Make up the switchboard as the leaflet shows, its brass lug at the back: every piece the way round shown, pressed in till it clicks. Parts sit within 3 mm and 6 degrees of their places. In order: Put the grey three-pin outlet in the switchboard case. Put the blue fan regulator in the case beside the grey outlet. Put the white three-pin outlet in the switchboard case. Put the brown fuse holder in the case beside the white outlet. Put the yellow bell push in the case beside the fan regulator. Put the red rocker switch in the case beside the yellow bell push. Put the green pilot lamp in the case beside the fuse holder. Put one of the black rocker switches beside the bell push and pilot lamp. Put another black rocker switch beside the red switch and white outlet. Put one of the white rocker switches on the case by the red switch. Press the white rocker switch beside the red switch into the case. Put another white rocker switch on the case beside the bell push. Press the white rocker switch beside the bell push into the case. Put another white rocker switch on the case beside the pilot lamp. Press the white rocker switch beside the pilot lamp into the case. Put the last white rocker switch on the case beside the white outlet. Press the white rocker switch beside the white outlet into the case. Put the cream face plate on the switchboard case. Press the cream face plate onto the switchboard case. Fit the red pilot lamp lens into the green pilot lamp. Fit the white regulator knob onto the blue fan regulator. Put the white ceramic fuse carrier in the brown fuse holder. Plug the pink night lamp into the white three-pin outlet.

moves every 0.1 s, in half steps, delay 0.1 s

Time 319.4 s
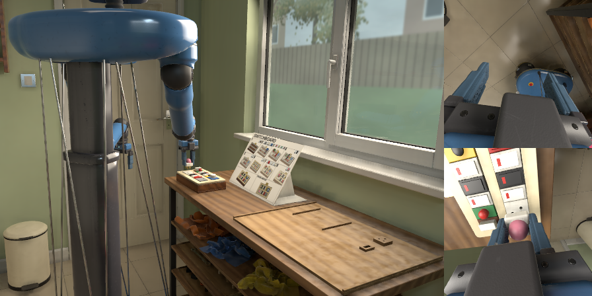C511 R458613725500600500414500449037e460554646 L368620731500600500594500466094e363577653

hold
hold
R500508500
R502518499500498500500
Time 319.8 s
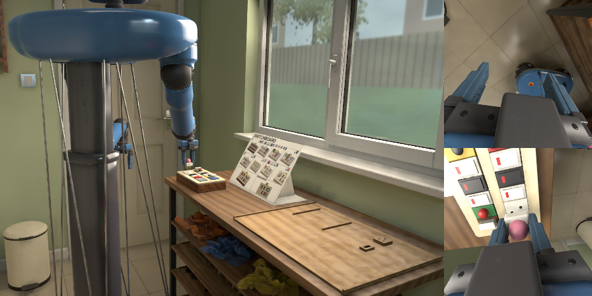C511 R458613726500600500414500449037e460554646 L368620731500600500594500466094e363577653

R502520499
R501518502
R500516500
R500516500
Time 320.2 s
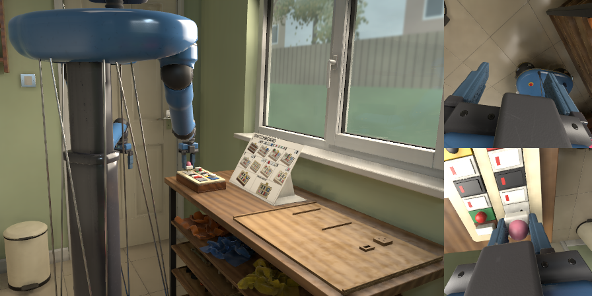C511 R458617726500600500415500448037e460554646 L368620731500600500594500466094e363577653

R499510498
hold
R500502500
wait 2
R500508500
